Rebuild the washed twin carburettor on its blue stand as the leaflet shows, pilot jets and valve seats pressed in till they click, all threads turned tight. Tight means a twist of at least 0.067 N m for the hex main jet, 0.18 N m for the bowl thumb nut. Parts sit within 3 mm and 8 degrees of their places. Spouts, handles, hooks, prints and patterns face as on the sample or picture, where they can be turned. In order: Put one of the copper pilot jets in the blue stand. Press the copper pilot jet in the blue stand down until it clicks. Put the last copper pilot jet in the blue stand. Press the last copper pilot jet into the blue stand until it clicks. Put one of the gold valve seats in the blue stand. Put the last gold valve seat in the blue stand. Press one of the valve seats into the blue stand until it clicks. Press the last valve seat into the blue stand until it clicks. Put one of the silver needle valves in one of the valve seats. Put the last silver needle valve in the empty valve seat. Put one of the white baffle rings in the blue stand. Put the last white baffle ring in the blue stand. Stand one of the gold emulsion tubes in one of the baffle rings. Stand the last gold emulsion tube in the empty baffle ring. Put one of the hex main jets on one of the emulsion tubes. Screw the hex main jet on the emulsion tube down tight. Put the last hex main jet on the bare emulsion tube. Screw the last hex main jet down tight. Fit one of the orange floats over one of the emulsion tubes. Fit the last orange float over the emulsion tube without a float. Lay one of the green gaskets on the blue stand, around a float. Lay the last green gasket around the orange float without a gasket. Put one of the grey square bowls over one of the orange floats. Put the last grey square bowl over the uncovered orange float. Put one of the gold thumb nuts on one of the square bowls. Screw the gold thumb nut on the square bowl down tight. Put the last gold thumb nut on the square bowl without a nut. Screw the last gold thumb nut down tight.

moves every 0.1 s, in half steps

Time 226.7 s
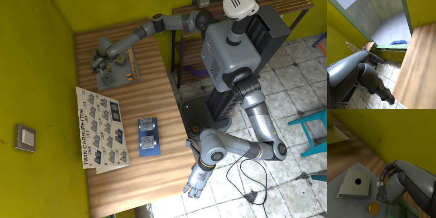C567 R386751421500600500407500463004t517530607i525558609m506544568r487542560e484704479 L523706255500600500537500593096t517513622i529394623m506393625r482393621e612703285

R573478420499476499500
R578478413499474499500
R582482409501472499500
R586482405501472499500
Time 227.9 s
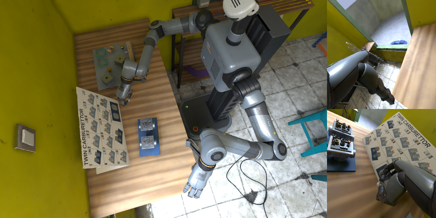C567 R440738360499600500447500415004t517530607i525558609m506544568r487542560e482706468 L523706255500600500537500593096t517513622i529394623m506393625r482393621e612703285

R568484392499472499500
R564484390500472500500
R557482391500474500500
R556482387500472500500
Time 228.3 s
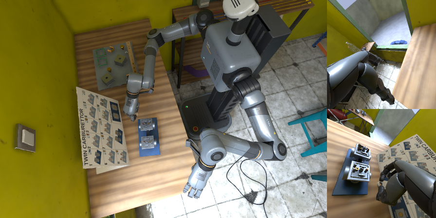C567 R454734336500600500466500406004t517530607i525558609m506544568r487542560e480704449 L523706255500600500537500593096t517513622i529394623m506393625r482393621e612703285

R553482384500472500500
R552484388499474499500
R548488397497476500500
R543492405499478501500e531468413
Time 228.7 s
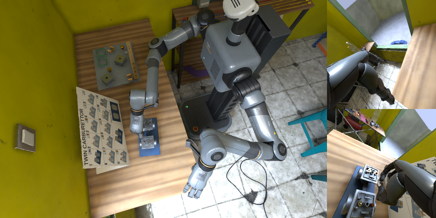C567 R466732312501600501486501401004t517530607i525558609m506544568r487542560e484698426 L523706255500600500537500593096t517513622i529394623m506393625r482393621e612703285

R537500416499480501500
R527512439497486500500
R512526469497492500500
R500526492
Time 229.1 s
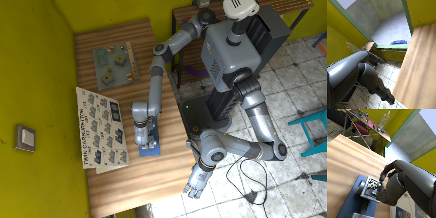C567 R471735301500600500496500400004t517530607i525558609m506544568r487542560e490695413 L524707255500600500537500593096t517513622i529394623m506393625r482393621e612703285

hold
hold
hold
R501500499
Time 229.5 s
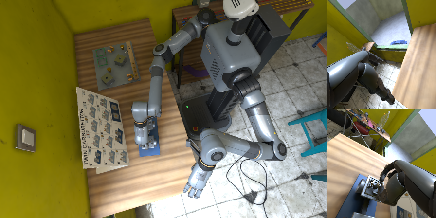C567 R471736301500600500495500400004t517530607i525558609m506544568r487542560e490696413 L523706255500600500537500593096t517513622i529394623m506393625r482393621e612703285

hold
hold
hold
R499502501
R499506501
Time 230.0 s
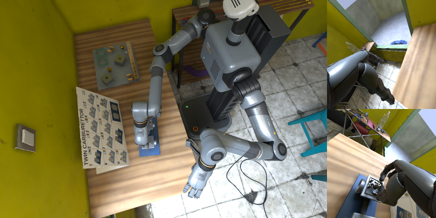C567 R471737301500600500495500400004t517530607i525558609m506544568r487542560e491696413 L523706255500600500537500593096t517513622i529394623m506393625r482393621e612703285

R501508501
R501508501
R500508500500500503500
R500508500
